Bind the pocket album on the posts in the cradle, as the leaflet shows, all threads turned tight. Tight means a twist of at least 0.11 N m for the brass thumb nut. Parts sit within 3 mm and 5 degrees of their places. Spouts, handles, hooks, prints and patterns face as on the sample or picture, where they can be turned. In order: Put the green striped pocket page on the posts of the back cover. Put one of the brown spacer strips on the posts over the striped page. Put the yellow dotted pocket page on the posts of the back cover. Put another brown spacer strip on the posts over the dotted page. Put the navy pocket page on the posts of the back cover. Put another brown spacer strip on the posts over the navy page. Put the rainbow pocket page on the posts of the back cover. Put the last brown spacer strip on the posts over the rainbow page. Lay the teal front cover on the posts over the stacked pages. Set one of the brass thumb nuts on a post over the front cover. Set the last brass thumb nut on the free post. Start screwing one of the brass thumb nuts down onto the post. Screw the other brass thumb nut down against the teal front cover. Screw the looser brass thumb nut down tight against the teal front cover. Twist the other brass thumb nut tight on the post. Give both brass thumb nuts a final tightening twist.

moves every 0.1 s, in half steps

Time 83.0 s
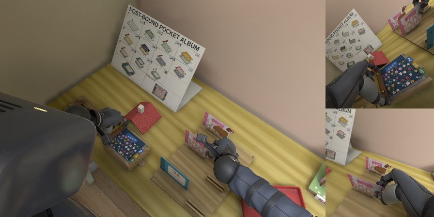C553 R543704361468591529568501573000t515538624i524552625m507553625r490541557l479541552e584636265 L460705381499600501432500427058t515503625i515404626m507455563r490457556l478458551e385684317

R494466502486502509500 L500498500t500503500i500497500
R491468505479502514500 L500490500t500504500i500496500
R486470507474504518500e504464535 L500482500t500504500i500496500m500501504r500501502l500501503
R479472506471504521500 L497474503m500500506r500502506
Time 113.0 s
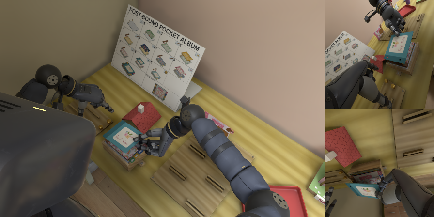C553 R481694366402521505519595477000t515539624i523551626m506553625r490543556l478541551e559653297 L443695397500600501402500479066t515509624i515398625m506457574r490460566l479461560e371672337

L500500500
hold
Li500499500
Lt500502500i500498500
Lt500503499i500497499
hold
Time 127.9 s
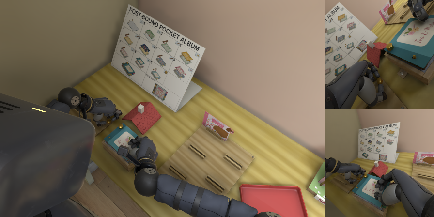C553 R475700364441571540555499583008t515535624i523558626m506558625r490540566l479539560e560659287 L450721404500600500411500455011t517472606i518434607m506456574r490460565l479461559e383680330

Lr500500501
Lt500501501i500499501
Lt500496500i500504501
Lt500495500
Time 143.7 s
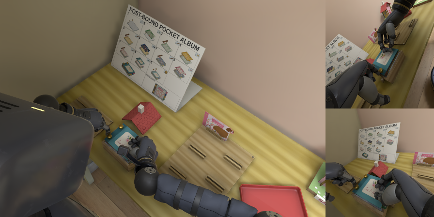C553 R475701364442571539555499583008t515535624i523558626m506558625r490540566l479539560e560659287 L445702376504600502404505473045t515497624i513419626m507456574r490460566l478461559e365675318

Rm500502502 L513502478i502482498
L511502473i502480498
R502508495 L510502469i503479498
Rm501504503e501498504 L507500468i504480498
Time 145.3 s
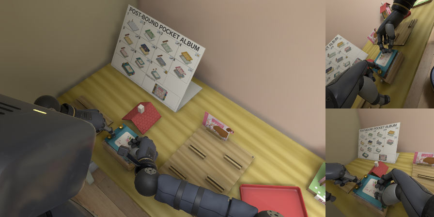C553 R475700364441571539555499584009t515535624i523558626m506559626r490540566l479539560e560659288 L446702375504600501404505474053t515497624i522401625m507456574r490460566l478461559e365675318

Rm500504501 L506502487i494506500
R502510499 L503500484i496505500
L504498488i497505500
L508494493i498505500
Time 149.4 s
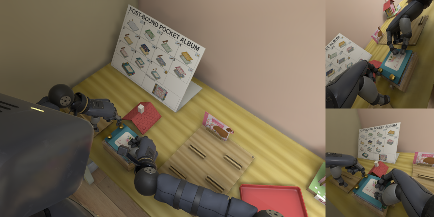C553 R475701364442571539555499584008t515535624i523558626m506558625r490540566l479539560e560659288 L455702386504600502404505473044t515497624i513420625m507456574r490460566l478461559e375677329

L519502481i500481499
L514502474i501483499
Rm500502502 L503500478i503493499
L491500486i502503501
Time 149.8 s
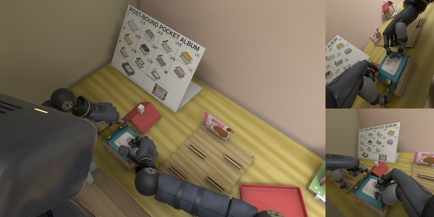C553 R475701364441571539555499584008t515535624i523558626m506558625r490540566l479539560e560659288 L457702382504600501404505474054t515497624i514400624m507456574r490460566l478461559e375678327

L483500495i502507501
L483502500
Rm499502501 L485502505i500509501
L485500512i499511501
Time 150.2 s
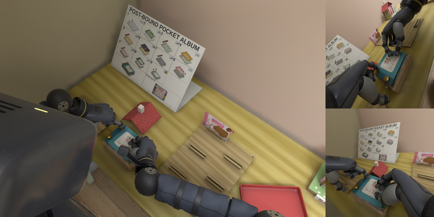C553 R475701364441571539555499584008t515535624i523558626m506558625r490540566l479539560e560659288 L454702381505600501403505475053t515497624i518402624m507456574r490460566l478461559e372677326

Rm499502501 L487498517i498512501
L492500524i497512501
L499500526i495507501
L504502528i493506500
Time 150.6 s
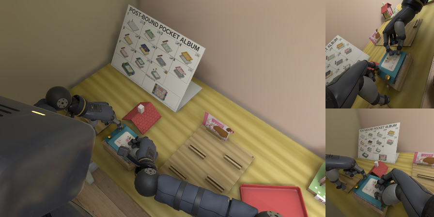C553 R475700363441571540555499584009t515535624i523558626m506560626r490540566l479539560e560659288 L454701383505600500403505477048t515497624i521412626m507456574r490460566l478461559e372676328

Rm500500501 L507504525i491504500e517508507
L511506524i490500499
L511506519i490497499
Rm500499500 L509506514i489493499
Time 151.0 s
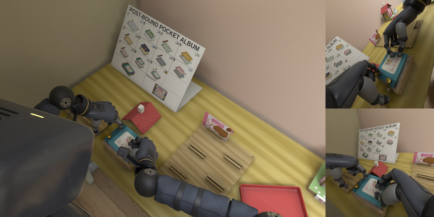C553 R475700363441571540555499583009t515535624i523558626m506560626r490540566l479539560e560659288 L456701382505600500403505477043t515497624i519421626m507456574r490460566l478461559e375677329

L505506509i490489498
Rm500498500 L502506506i490486498
L497506503i491483497
Rm499499500 L491506503i492483497
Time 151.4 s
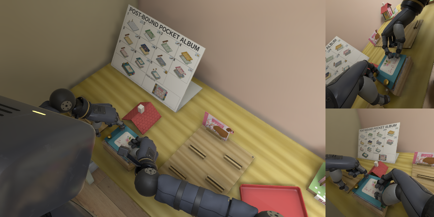C553 R475701364442571540555499583008t515535624i523558626m507558626r490540566l479539560e561659288 L457702381505600501403505476047t515497624i513413626m507456574r490460566l478461559e375678327

L485502505i494488497
L481500507i496494498
L482498509i498500500
L484498514i499506501
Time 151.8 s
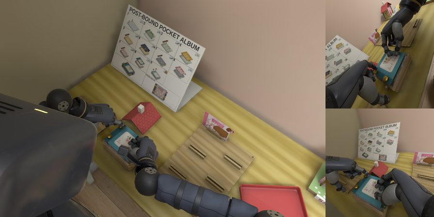C553 R475700364441571539555499584008t515535624i523558626m506557625r490540566l479539560e561659288 L454702381505600501403505475056t515497624i511395622m507456574r490460566l478461559e372677326

Rm500501500 L489498521i499511503
L491502522i499515503
L497506520i501518504
Rm500501501 L505506513i502518503
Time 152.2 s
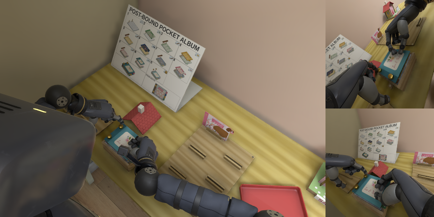C553 R475701364441571539555499584008t515535624i523558626m506557624r490540566l479539560e560659288 L453701385505600502404506474053t515497624i511402624m507456574r490460566l478461559e373676328

L511508507i503518503
Rm500502502 L515506501i503514502
L515504495i503509501
L512504487
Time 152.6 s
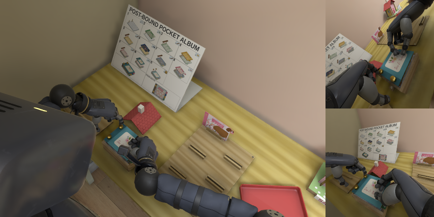C553 R475701364441571539555499584007t515535624i523558626m506557624r490540566l479539560e561659288 L456702386505600502404505473047t515497624i512415626m507456574r490460566l478461559e375677329

Rm500504503 L510504480i504503500
L506504475i504501500
Rm500505503 L502504471i505502500
Rm500506504 L493502475i506506501
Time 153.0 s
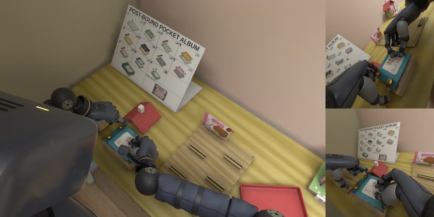C553 R475701364441571539555499584007t515535624i523558626m506556625r490540566l479539560e561659288 L457702383505600501404505473051t515497624i515406625m507456574r490460566l478461559e375678327

Rm500506503 L488500485
Rm500506503 L490500497i501508501
Li500504501
Li500502501
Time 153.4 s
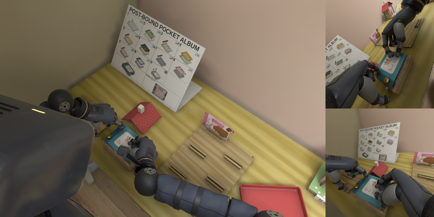C553 R475700364441571539555499584008t515535624i523558626m506558626r490540566l479539560e561659288 L455702381505600501404505474047t515497624i518413626m507456574r490460566l478461559e373677326

Li499500500
L497504503500500500500i499499500
L489504504i499498500
L486502507i498498500
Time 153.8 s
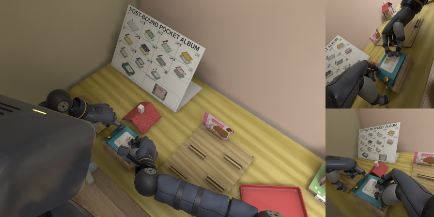C553 R475700364441571539555499584008t515535624i523558626m506558626r490540566l479539560e560659288 L454702381505600501403505475049t515497624i519411626m507456574r490460566l478461559e372677326

L488500513i498499499
Rm499505502 L492500518i497499499
L496500523
L503500525i495497499
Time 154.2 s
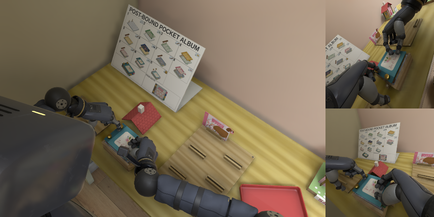C553 R475700363441571539555499584009t515535624i523558626m506560626r490540566l479539560e560659288 L453702382505600500403505476048t515497624i521412626m507456574r490460566l478461559e372676327

Rm500503501 L507500525i494497499e518506508
L511502524i492494499
L514504522i491492499
Rm500501500 L515504518i490488498
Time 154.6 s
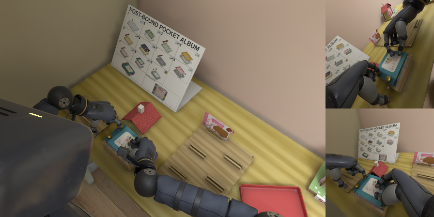C553 R475700363441571540555499584009t515535624i523558626m506561626r490540566l479539560e560659288 L455701383505600500403505477044t515497624i520420626m507456574r490460566l478461559e374677328

L513506512i490484498
Rm500499500 L510506509i489480497
L506504506i489478496
L501504504i488477495
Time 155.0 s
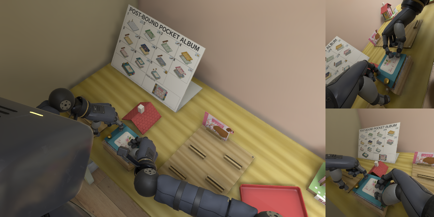C553 R475701363441571540555499584009t515535624i523558626m507560625r490540566l479539560e560659288 L456702381505600501403505476048t515497624i514412626m507456574r490460566l478461559e375678327

Rm499499501 L495504504i489478495
L489500504i493490496
L487500498i501505501
L487500500i504512503
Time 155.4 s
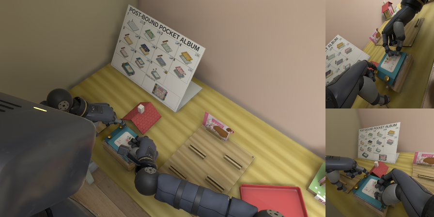C553 R475701364441571539555499584007t515535624i523558626m506557625r490540566l479539560e561659288 L454702382505600501403505474057t515497624i510394621m507456574r490460566l478461559e373677326

L490498508i505516504
L490500514i504519504
Rm500503501 L491502516i502521504
L495502515i500523503
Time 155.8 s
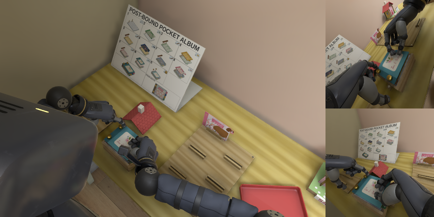C553 R475700364441571539555499584007t515535624i523558626m506557625r490540566l479539560e560659288 L454701384506600501403506475056t515497624i517396623m507456574r490460566l478461559e373677327

L501504515i499525503
L503508509i499526502
L506510504i500524502
Rm500503502 L508510497i501521501
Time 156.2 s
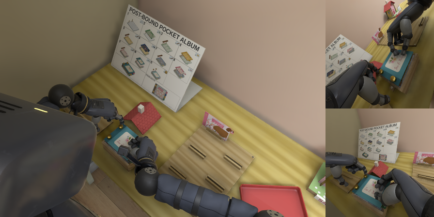C553 R475701364441571539555499584008t515535624i523558626m506557624r490540566l479539560e560659288 L455701386506600502404506474047t515497624i513413625m507456574r490460566l478461559e374677329

L510508486
L508504480i504510500
Rm500505503 L505504473i504506500
Rm500506503 L502504470i505504500
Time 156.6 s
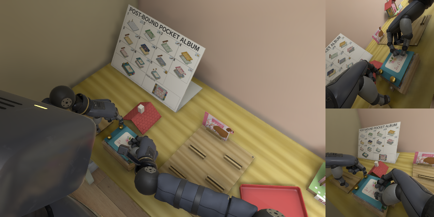C553 R475701364441571539555499584007t515535624i523558626m506556624r490540566l479539560e561659288 L456702386505600503404506471046t515497624i512416626m507456574r490460566l478461559e375678328

L497504467i505503501
Rm500507504 L499502468i506504501
Li507505501
Rm500507504 Li507504501
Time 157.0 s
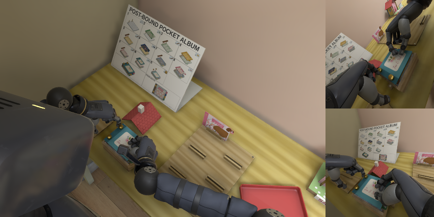C553 R475701364442571539555499584007t515535624i523558626m506557624r490540566l479539560e561659288 L454702385505600503405505470045t515497624i513417626m507456574r490460566l478461559e373677326

Rm500507504 L510504475i507499501
Rm500507504 Li508496501
Rm500507504 Li506489500
Li504488500
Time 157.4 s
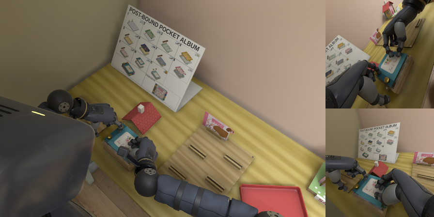C553 R475700363441571539555499584009t515535624i523558626m506560627r490540566l479539560e560659288 L455702381505600502404505473047t515497624i520415626m507456574r490460566l478461559e373677326

Rm500505502 Li501491499
L497502503i500493499
Rm500505502 L492502501i498495499
L489500504i497497499
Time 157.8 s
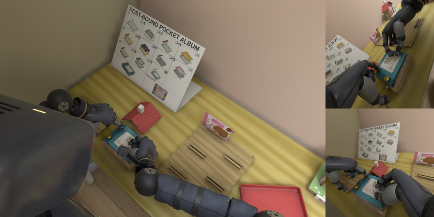C553 R475700364441571539555499584008t515535624i523558626m507559626r490540566l479539560e561659288 L454702381505600501403505474051t515497624i521406625m507456574r490460566l478461559e373677326

Rm500505501 L489500510i497499500
L491500516i496501500
L494498519i495503500
Rm500503501 L499498522i494505500
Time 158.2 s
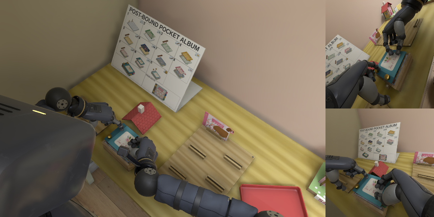C553 R475700363441571539555499584009t515535624i523558626m507561626r490540566l479539560e560659288 L453702382505600500403505476052t515497624i522404625m507456574r490460566l478461559e372676327

Rm499502501 L504500524i493505500
Rm499501501 L509500524i492505500
Rm499500501 L510502522i491504500
Rm499499500 L509502518i490502500
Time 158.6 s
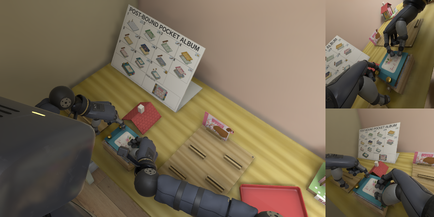C553 R475700363441571539555499584009t515535624i523558626m507561626r490540566l479539560e560659288 L456702384505600501403505477051t515497624i519405625m507456574r490460566l478461559e374677329

Rm499499500 L506502511i490503500
Rm499499500 L503502497i493507500
L499500485i498507500
Rm500501501 L496500484
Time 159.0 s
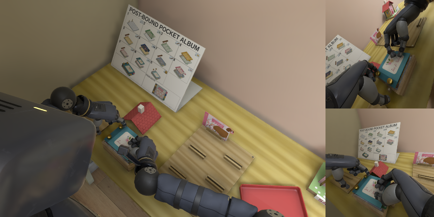C553 R475700364441571539555499584008t515535624i523558626m506559625r490540566l479539560e560659288 L457702383505600501403505474051t515497624i511405624m507456574r490460566l478461559e375677328

L491500486i500508501
L486500490i501510501e493500486
L482500496i502512501
L482500502i503514502
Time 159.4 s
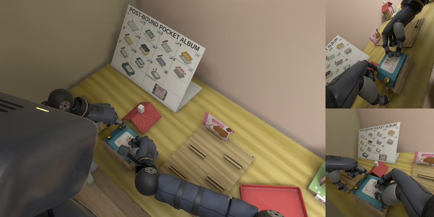C553 R475701364441571539555499584008t515535624i523558626m506558625r490540566l479539560e560659288 L455702381505600501403505475053t515497624i514401624m507456574r490460566l478461559e373677326

L482500509i502517502
Rm500501502 L483500517i500517502
L487500524i497516501
L494500525
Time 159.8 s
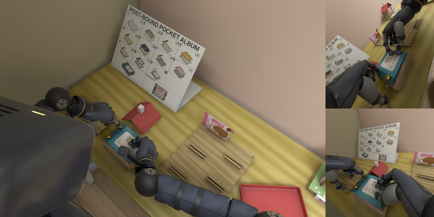C553 R475700363442571540555499583008t515535624i523558626m507559626r490540566l479539560e560659288 L453702383505600501403505476044t515497624i517419626m507456574r490460566l478461559e372676327

L503502525i495503499
L513504512i498497499
Rm499502501 L514504503i498493500
L516504496i499489500
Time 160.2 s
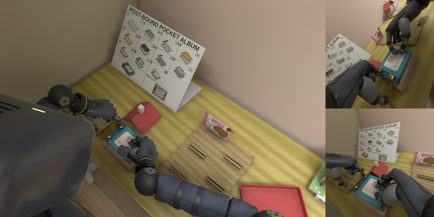C553 R475700364442571539555499584008t515535624i523558626m506557625r490540566l479539560e561659288 L454702386505600502404505474042t515497624i514424625m507456574r490460566l478461559e374677329

Rm499503501 L516502492i499486500
L516504486i500482499
L516504479i500479499
L513504476i501476498
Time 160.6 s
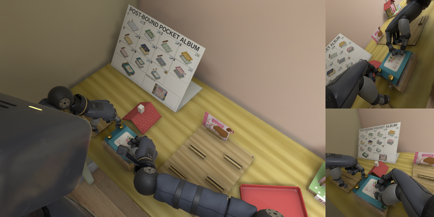C553 R475701364442571539555499584007t515535624i523558626m506557624r490540566l479539560e561659288 L454702385505600502404505472042t515497624i514424625m507456574r490460566l478461559e374677328

R503508497m500504502 L510504475i501473498
Rm501505503 L507502478i502471497
L506502481i503471496
Rm501506503 L505502485i505471496
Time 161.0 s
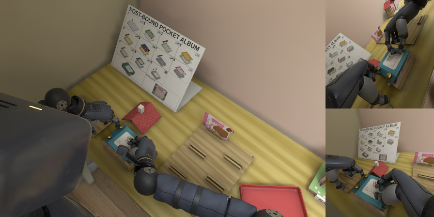C553 R475701364442571539555499584007t515535624i523558626m506557624r490540566l479539560e561659288 L452702384504600503404505472046t515497624i512415625m507456574r490460566l478461559e372677326

L505500492i506472495
Rm500506503 L507500495i507473495
L509500497i508474494
hold
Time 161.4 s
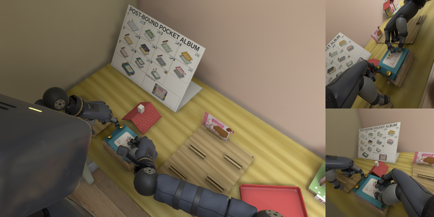C553 R475701364442571539555499584008t515535624i523558626m506558625r490540566l479539560e561659288 L451702384504600502404504472049t515497624i514409625m507456574r490460566l478461559e371676326

Rm500506503 Li508476494
hold
L517500494
L517500500
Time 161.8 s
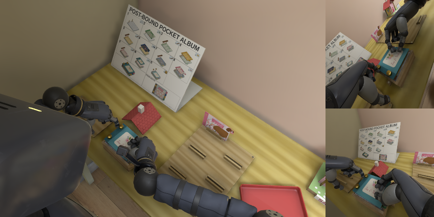C553 R475701364442571539555499584008t515535624i523558626m506558625r490540566l479539560e561659288 L451702384504600502404504472049t515497624i515409625m507456574r490460566l478461559e371676326

L520500503
L525500506i506476495
L528498501i506479495
L524500496i505492498
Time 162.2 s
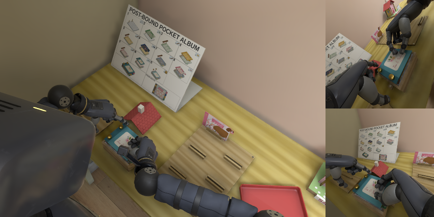C553 R475700364441571539555499584008t515535624i523558626m507559626r490540566l479539560e560659288 L455702386505600501404505474061t515497624i521386620m507456574r490460566l478461559e373676329

L514500497i496516504
Rm499505502 L509502495i494521505
Rm499504502 L505502492i495519504
L503500486
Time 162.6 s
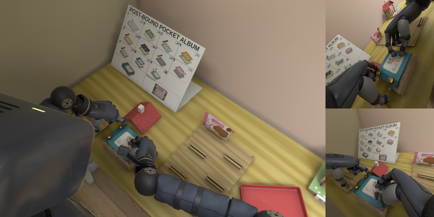C553 R475700364441571539555499584009t515535624i523558626m506560626r490540566l479539560e561659288 L456702384505600501404505474052t515497624i515404625m507456574r490460566l478461559e375677329

L499500485i499506501
Rm499503502 L493502488
L490500491i500506501
L495498491i500507500e498504490
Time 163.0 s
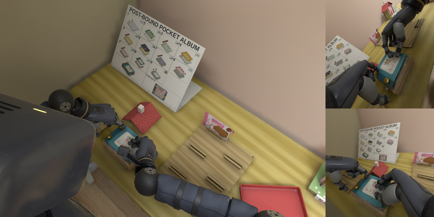C553 R475700364441571539555499584009t515535624i523558626m506560626r490540566l479539560e560659288 L455702381505600501403505474051t515497624i516406625m507456574r490460566l478461559e373677327

Rm500502501 L499492492t500497497i499502500e504504492
L502484493t501491491i499499500
L505482496t501488483i500496500
Rm500502501 L509488501501498502500t500491485i500498500
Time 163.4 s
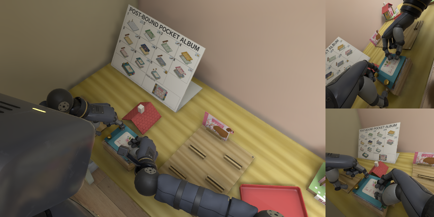C553 R475700364441571539555499584009t515535624i523558626m506560626r490540566l479539560e561659288 L456699380505600501404505474040t517486613i515407625m507456574r490460566l478461559e373677326

Rm500501501 L511494507499496503500t500490490
L512498510498496501500t500490497
L513500512498496501500t500495499i500504500
L512500510499494503500t500500499i500509500m500500499r500499498l501500499
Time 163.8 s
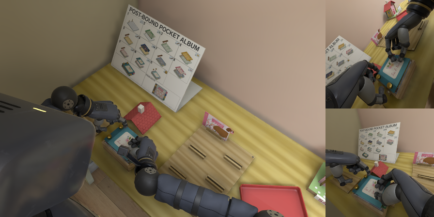C553 R475700364441571539555499584008t515535624i523558626m507559626r490540566l479539560e561659288 L458698381504600501404504471030t516477607i515407625m507456574r490460566l478461559e376678328

Rm499501501 L512500510t500499500i500505497m499500500r500499500l501500500
L514500510501496502500t500499500i500510484
L512502510501494502500i501509482m500500501r500500501
Rm499501500 L512500510i501509486
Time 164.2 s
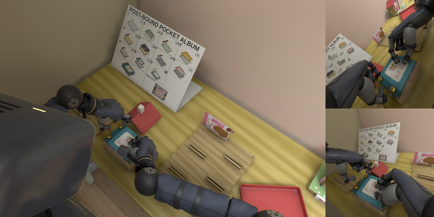C553 R475700364441571539555499584008t515535624i523558626m506559626r490540566l479539560e561659288 L461698384502600501406502467023t516477606i516422610m506456574r490459566l479461559e380679330

L512500510499496503500i501509495
L512500510499496503500
Rm500500501 L512500510500496500500t500505500i501505500
L512502509500496500500t500504500
